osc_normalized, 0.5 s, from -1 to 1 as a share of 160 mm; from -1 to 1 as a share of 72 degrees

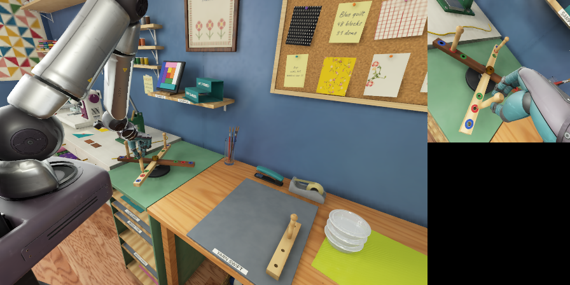R 453 49 935, 8 1 -100, 100 4 8, 6, tips 15 35 124, 23 59 125, 6 53 125, -10 42 56, -22 42 51. Base. Camera -187 -437 1328, 89 22 -40, 25 -97 2

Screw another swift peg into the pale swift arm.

[-0.017, 0.016, -0.049, 0.000, 0.000, 0.000, 1.00, 0.000, 0.000, 0.000, 0.000, 0.000, 0.000, 0.000, 0.000, 0.000, 0.000, 0.000, 0.000, 0.000, 0.000, 0.000, 0.000, 0.000, 0.000]
